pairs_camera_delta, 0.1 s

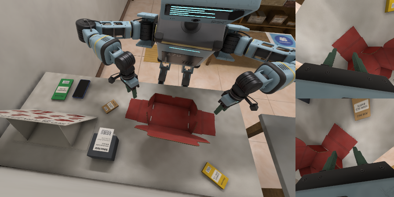R -89 -31 776, 6 65 75, -61 -57 54, 50. L 383 62 725, -14 61 78, -89 27 -37, 50. Base. Camera 770, 1 -53 -85

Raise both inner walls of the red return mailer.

R: position x=-10 y=+17 z=+3 rotation rx=+2.9 ry=-14.3 rz=-19.3 | L: position x=+4 y=+21 z=+2 rotation rx=+1.5 ry=+14.9 rz=+19.0
